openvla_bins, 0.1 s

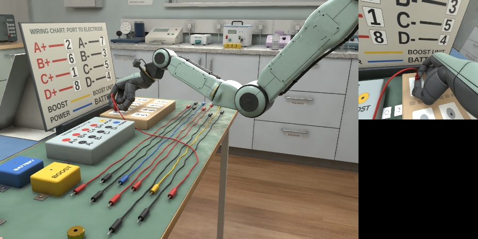R -231 -33 1144, -37 93 -2, -68 -26 68, 0, tips 24 43 128, 27 67 131, 8 54 75, -13 52 68. Base. Camera 1084, 1 -95 -30

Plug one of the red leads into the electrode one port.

128 130 128 130 128 127 0 128 128 128 128 128 128 128 128 128 128 128 128 128 128 128
